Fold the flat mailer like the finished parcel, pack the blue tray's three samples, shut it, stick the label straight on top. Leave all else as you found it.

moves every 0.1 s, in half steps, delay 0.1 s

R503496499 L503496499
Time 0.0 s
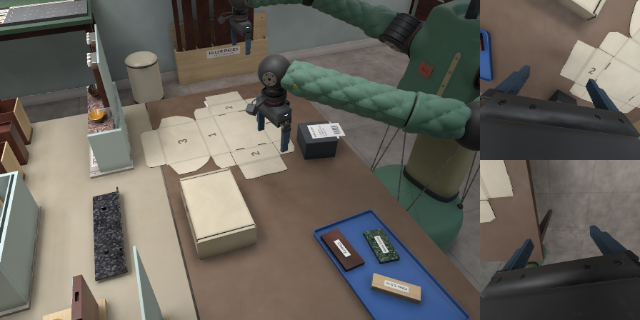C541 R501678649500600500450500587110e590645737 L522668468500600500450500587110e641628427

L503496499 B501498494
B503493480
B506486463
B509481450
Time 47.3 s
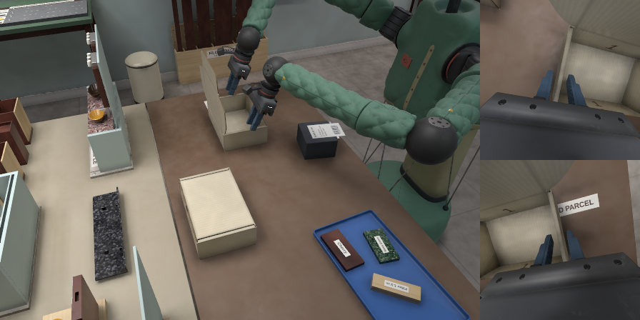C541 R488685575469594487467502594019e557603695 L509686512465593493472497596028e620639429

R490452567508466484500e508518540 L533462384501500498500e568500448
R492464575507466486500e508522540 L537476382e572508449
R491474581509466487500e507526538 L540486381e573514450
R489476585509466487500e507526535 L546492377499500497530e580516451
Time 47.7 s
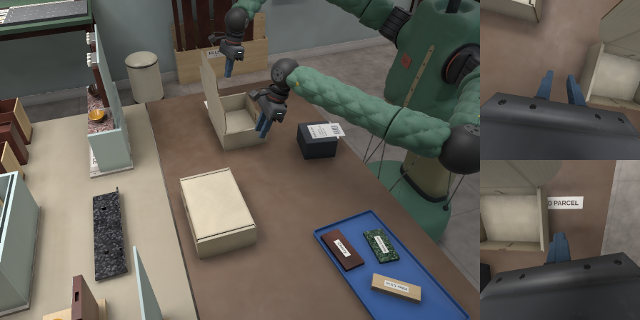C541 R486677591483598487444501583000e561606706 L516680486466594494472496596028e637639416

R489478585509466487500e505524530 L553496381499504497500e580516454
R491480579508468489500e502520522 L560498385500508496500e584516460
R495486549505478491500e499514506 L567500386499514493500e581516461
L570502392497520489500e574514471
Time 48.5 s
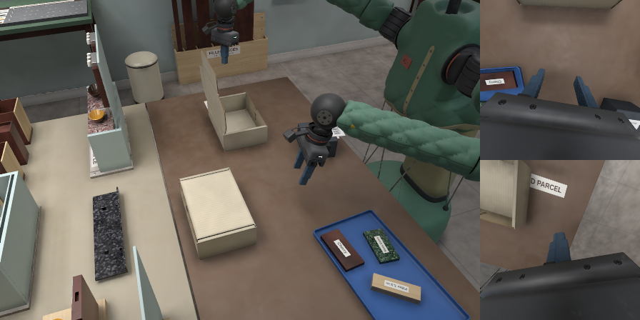C541 R484674606494599490427503569000e563609713 L544681437477597498495500600058e676645400

L574504394498522487500e558512488
L572506398498522487500e552512491
L572508393498522487500e551508493
L570512397498522487500
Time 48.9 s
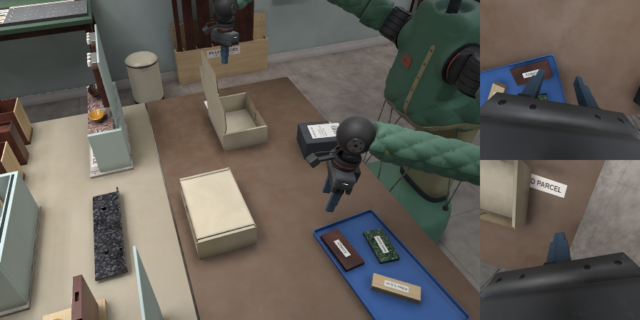C541 R484674606494599490427503569000e563609713 L559684414485599501512501599058e692647398

L571516395498522487500
L571522395498522487500
L568526396498522487500
L564528398497522489500
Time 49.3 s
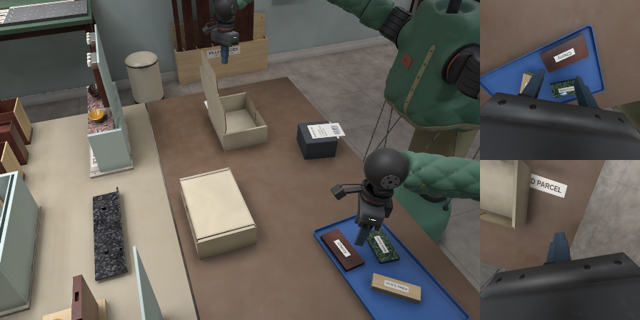C541 R484673606494599490427503569000e563609713 L574689391495600501528500596058e703650397

L565532397496516491500e527504500
L562532404497510494500
L540520440499506497500
L513508484
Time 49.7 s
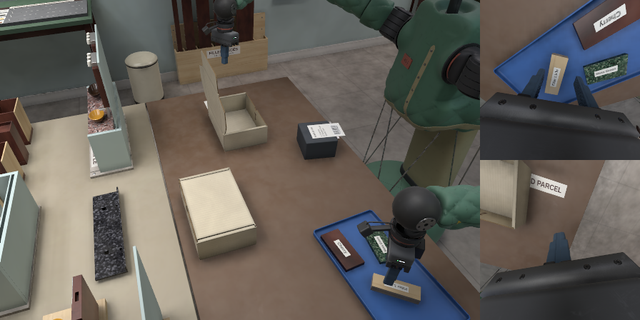C541 R484673606494599490427503569000e563609713 L586696371499600501537500593058e710651397

L499500502498500499500
hold
hold
hold
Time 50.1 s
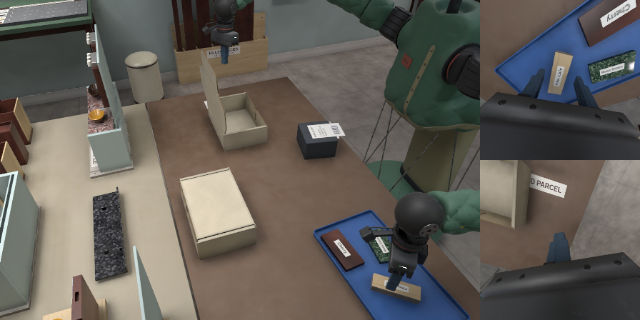C541 R483674606494599489427503569000e563609713 L586696371500600500537500593058e710651397

hold
hold
R500498504 L500494504
hold
L500494504
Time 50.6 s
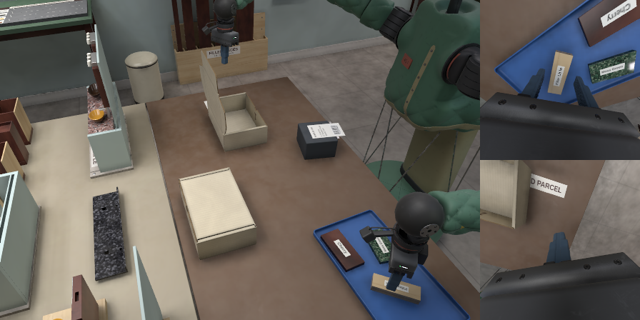C541 R483674606494599490427503569000e563609713 L586696371500600500537500593058e710651397

R503496504
hold
hold
L518516496500500500503
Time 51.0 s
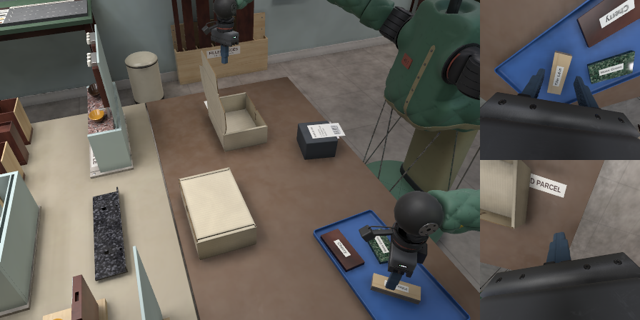C541 R483673606494599490427503569000e563609713 L586696372500600500537500593058e710651397

L531536492
L527548492
L512548499
L504538502
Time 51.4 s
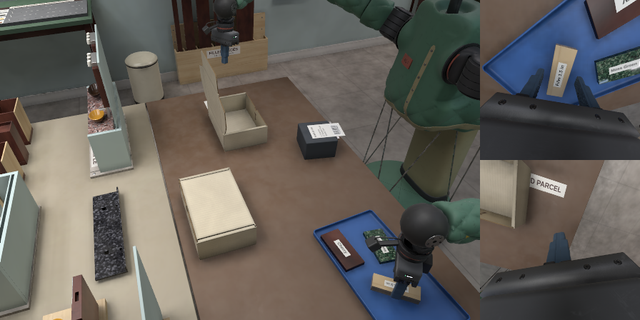C541 R484673606494599490427503569000e564609713 L590706370500600500537500593061e714653397

L501522503
L501508503
hold
hold
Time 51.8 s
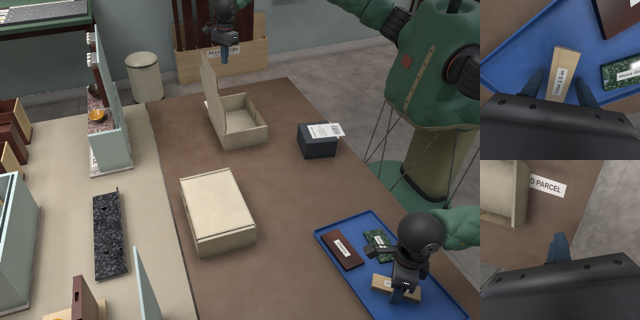C541 R483673606494599490427503569000e563609713 L590710370500600500537500593061e715654397

L502494501500500500465
hold
L501496503
hold
hold
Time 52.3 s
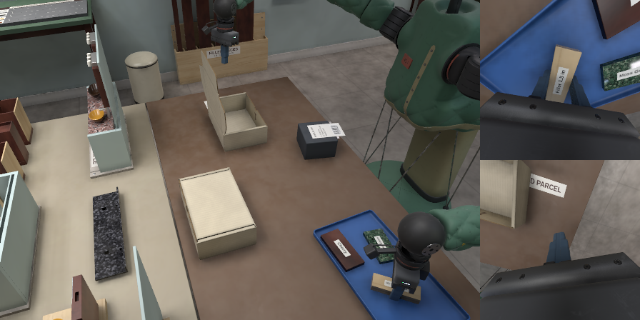C541 R483673606494599490427503569000e563609713 L590710370500600500537500593037e715654397

hold
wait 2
L501484503
L501466503
L501424503
